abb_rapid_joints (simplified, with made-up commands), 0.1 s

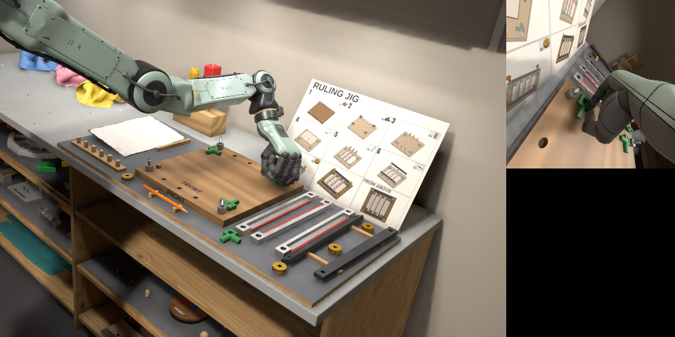R joints 10 49 42 -40 -98 77, 701 -246 802, -23 -2 -97, -8 -100 3, 0, tips 22 40 129, 25 66 130, 8 53 79, -13 51 70. Torso joints 577. Base. Camera -309 -937 1406, 72 55 -42, 64 -76 12
MoveAbsJ [10.1,49.4,41.8,-40.5,-97.8,77.0], v10, fine, tool0;
g_MoveTo 0.4;
Set_thumb [22.4,40.1,128.9];
Set_index [24.7,66.2,130.4];
Set_middle [8.3,53.1,78.6];
Set_ring [-13.3,50.7,70.0];
Set_torso [577.4];
Set_base [0.0,0.0,0.0];

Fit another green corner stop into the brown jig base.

MoveAbsJ [10.1,49.5,40.9,-40.4,-97.2,77.7], v40, fine, tool0;
g_MoveTo 0.0;
Set_thumb [23.0,43.2,127.7];
Set_index [25.0,64.0,129.4];
Set_middle [8.3,53.1,79.0];
Set_ring [-13.3,50.6,70.4];
